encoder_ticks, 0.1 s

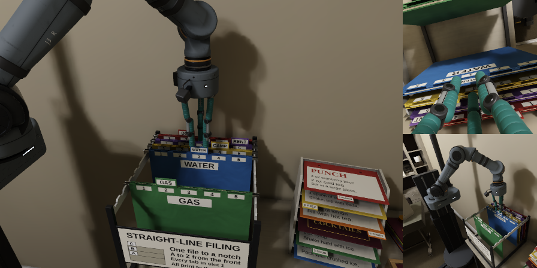R joints -1 -44 38 88 -17 63 -91, 506 298 313, 0 0 -100, -87 -49 0, 28. Torso joints 878. Camera 611 -329 674, -14 87 -47, 99 15 -2
2033,1544,2484,3054,1857,2760,1015,28,878

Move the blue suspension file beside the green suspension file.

2042,1531,2516,3072,1876,2699,1038,28,878
